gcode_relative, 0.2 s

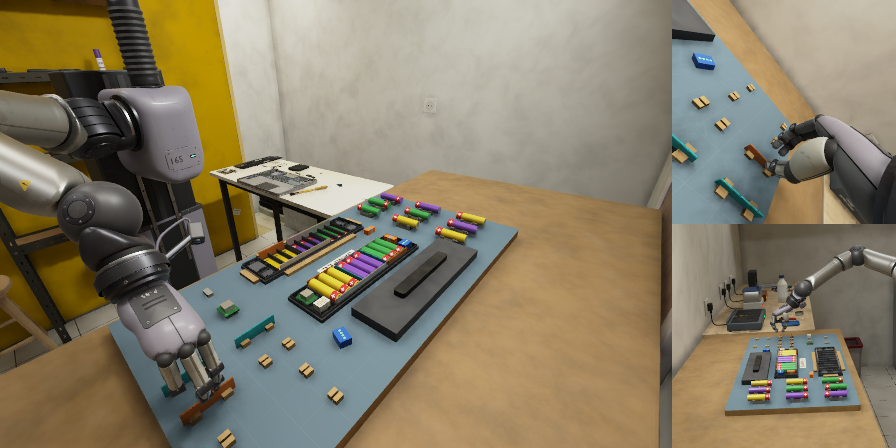R 597 -330 62, 8 -1 -100, 98 -20 8, 13, tips 13 26 105, 20 52 105, 5 52 105, -8 34 55. Base. Camera 848 -434 350, -49 75 -44, 85 53 -4

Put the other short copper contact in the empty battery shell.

G91 G1 X-0.1 Y0.1 Z-7.9 A-0.6 B-0.2 C0.1 S13.6
